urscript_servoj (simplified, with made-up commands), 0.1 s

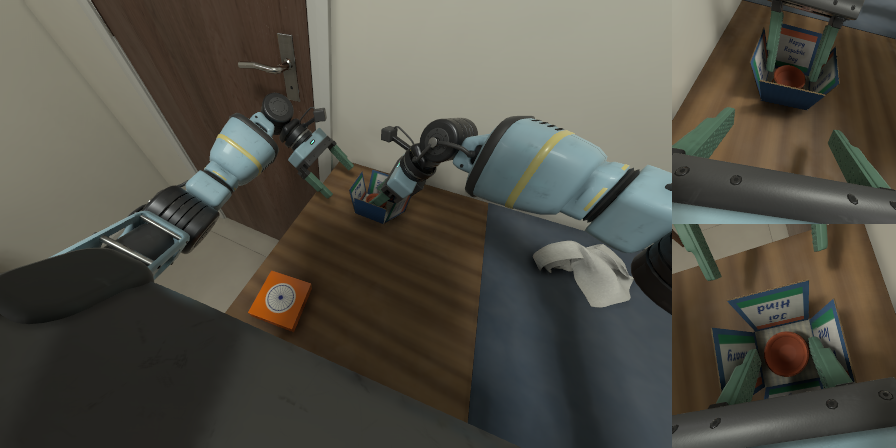R joints 121 8 -99 65 -72 56 -32, 611 71 46, 6 47 -88, 99 -12 0, 57. L joints 86 25 -28 61 91 -96 104, 624 182 57, -9 -79 -61, -99 12 -1, 110. Torso joints 335. Base. Camera 207 27 447, 57 22 -80, 36 -93 0
right: servoj([2.1110, 0.1320, -1.7351, 1.1344, -1.2604, 0.9732, -0.5501])
right: rq_move(122)
left: servoj([1.5019, 0.4347, -0.4919, 1.0578, 1.5898, -1.6805, 1.8078])
left: rq_move(0)
set_torso([0.335])
set_base([0.000, 0.000, 0.0000])

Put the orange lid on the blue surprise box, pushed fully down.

right: servoj([2.1589, 0.1594, -1.7119, 1.1698, -1.2428, 1.0164, -0.5323])
